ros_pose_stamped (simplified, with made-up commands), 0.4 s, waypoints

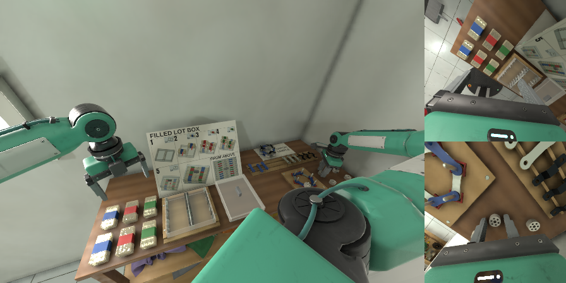R 94 -852 18, 0 0 -100, 50 -87 0, 39. L 497 -64 235, 0 0 -100, 0 -100 0, 110. Base. Camera 117 -64 589, 59 -56 -58, -69 -73 0
right_pose: {position: {x: 0.0944, y: -0.8520, z: 0.0177}, orientation: {x: -0.966, y: -0.258, z: -0.002, w: 0.000}}
right_gripper: {position: 0.0392}
left_pose: {position: {x: 0.4969, y: -0.0643, z: 0.2347}, orientation: {x: -1.000, y: 0.000, z: 0.001, w: 0.001}}
left_gripper: {position: 0.1100}
base: {forward: 0.0000, left: 0.0000, turn_left: 0.000}

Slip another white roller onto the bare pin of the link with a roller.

right_pose: {position: {x: 0.0937, y: -0.8515, z: 0.0173}, orientation: {x: -0.966, y: -0.258, z: -0.001, w: 0.001}}
right_gripper: {position: 0.0002}
left_pose: {position: {x: 0.4969, y: -0.0642, z: 0.2347}, orientation: {x: -1.000, y: 0.000, z: 0.001, w: 0.000}}
